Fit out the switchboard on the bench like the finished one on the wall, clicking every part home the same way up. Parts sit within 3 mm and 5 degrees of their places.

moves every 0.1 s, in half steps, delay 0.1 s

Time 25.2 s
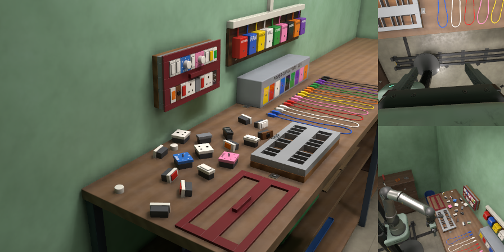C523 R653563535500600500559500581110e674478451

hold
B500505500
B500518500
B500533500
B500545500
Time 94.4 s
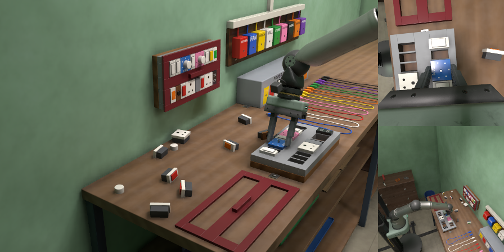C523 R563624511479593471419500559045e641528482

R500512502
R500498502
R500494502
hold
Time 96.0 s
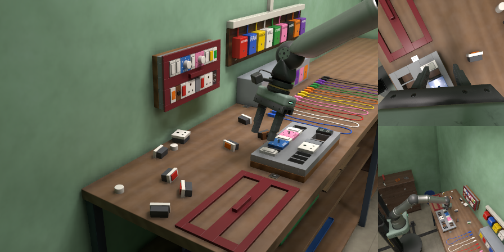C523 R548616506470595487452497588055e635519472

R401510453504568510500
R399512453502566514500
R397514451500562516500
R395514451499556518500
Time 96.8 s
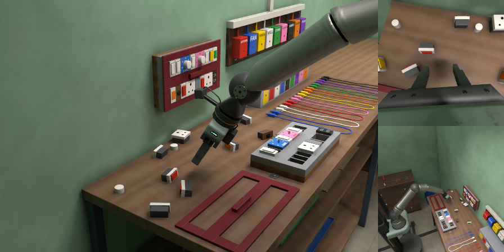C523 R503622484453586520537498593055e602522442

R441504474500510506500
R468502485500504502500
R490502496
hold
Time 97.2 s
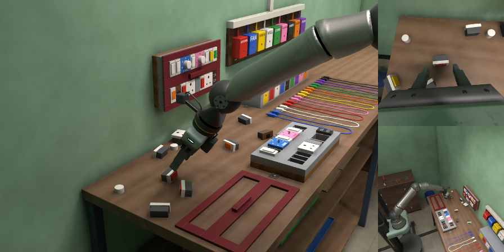C523 R492622479452585524544500590055e593528434

hold
hold
R496520504500500500503
R490542506
R486546508
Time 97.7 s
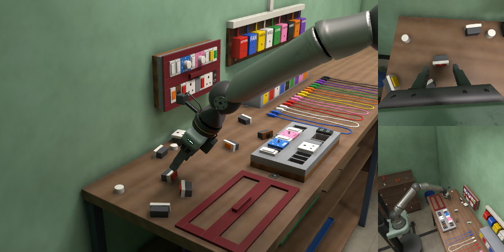C523 R492624480452585524544500590058e592530434

R490536506
R494526504
R496514502500498502500
R498508500
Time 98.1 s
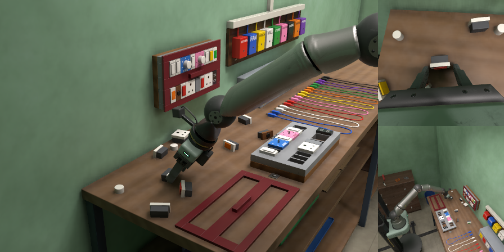C523 R490632481452585524544500590058e589536436

hold
hold
hold
R500498500500500500460
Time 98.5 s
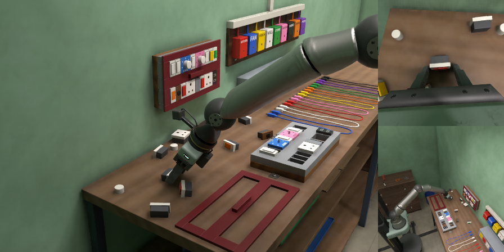C523 R489633481451584523543500590058e589536437

R500500500500500500460
R500500500500500500460
R500500500500500500490
R502496500500500498490
R510480498502498496490
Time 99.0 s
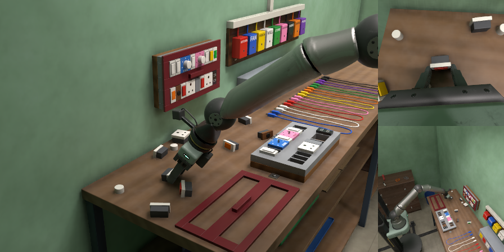C523 R489633481451584523543500590045e589536437

R522460499506496494500
R552454505515486480500
R582458514523476465500
R600464519527470455500
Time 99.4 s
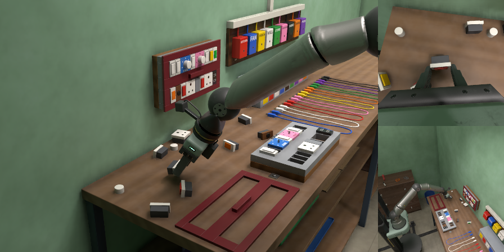C523 R496626481457586526538491592045e592530434

R607468521529466449500
R611474523530464447500
R611478523526464445500
R611480523522464441500
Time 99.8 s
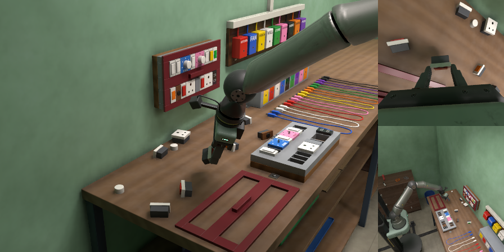C523 R519619486481591537505463593045e599520428

R613482523520464439500
R613486523516464436500
R613488525512464436500
R615490525510466434500
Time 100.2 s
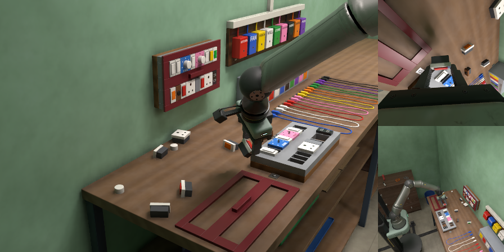C523 R544615491510586549461458582045e604514425

R613492523506468434500
R605498523502472436500
R595506521500476442500
R570516514499482456500
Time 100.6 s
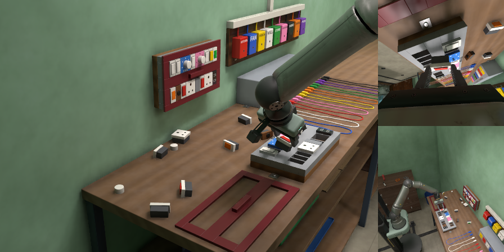C523 R568613496535573559427482566045e605513424

R544522509501490472500
R520516505500496486500
hold
hold
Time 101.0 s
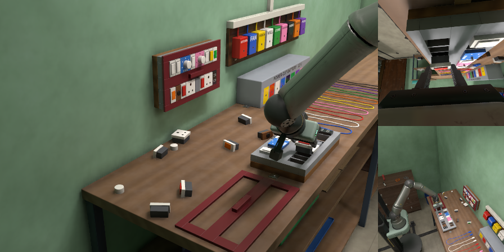C523 R579617499546563562419501559045e603515424

R500506500500500502500e496502494
R498512500
R498518498500500502500
R500520500
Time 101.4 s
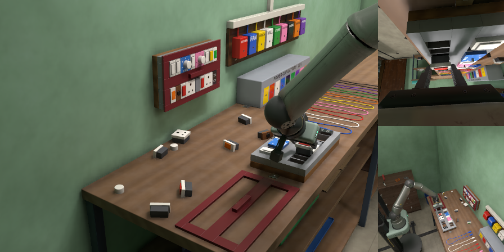C523 R579618498546563562419501559045e602516423

R500514500
hold
hold
hold
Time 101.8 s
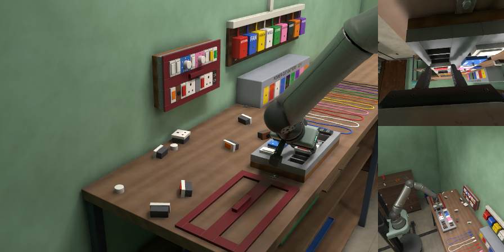C523 R579621498546564562419500559045e600517424

R500512500
R500522500
R500526500
R500530500
